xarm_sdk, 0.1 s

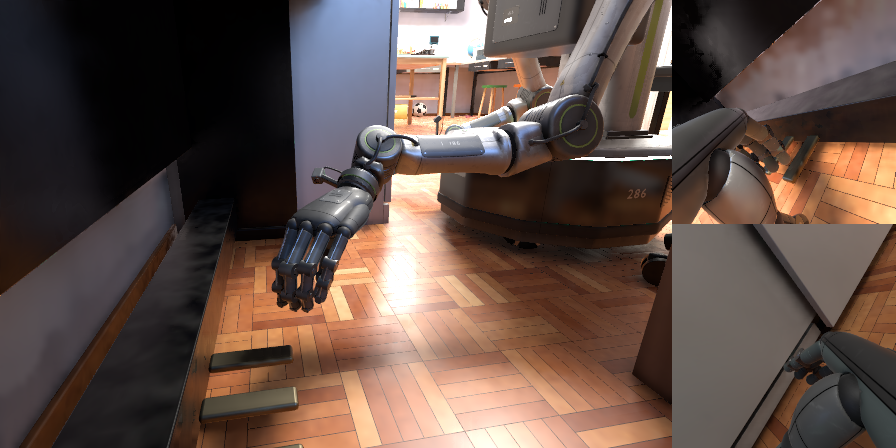R 313 -384 127, 75 56 -35, 51 -83 -21, 114, tips 18 -13 147, 25 124 148, 5 125 149, -15 125 145, -33 123 122. L 747 486 111, 22 25 -94, -63 -70 -34, 60, tips 18 -17 148, 25 -94 149, 5 -94 149, -15 -96 145, -33 -98 130. Camera 787 958 376, -17 -93 -33, -98 18 -1
right.set_servo_cartesian([313.2, -383.6, 126.7, -148.8, -65.5, 2.8])
right.set_gripper_position(850)
right.move_thumb(17.8, -12.6, 147.0)
right.move_index(25.1, 124.1, 148.4)
right.move_middle(4.7, 124.6, 149.1)
right.move_ring(-14.9, 125.1, 144.7)
right.move_little(-33.4, 122.9, 122.4)
left.set_servo_cartesian([746.8, 486.0, 110.8, -160.2, 0.3, -41.9])
left.set_gripper_position(446)
left.move_thumb(18.0, -16.7, 148.3)
left.move_index(24.9, -94.4, 149.4)
left.move_middle(4.9, -94.3, 149.1)
left.move_ring(-14.8, -95.7, 144.7)
left.move_little(-32.8, -97.8, 129.8)

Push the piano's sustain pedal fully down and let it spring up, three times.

right.set_servo_cartesian([313.3, -383.6, 126.5, -148.8, -65.6, 2.8])
left.set_servo_cartesian([768.5, 515.0, 81.6, -160.2, 0.1, -41.9])
left.set_gripper_position(447)
left.move_thumb(18.1, -16.4, 148.3)
left.move_index(24.9, -94.6, 149.4)
left.move_middle(4.9, -94.5, 149.1)
left.move_ring(-14.8, -95.5, 144.7)
left.move_little(-32.7, -98.2, 130.0)
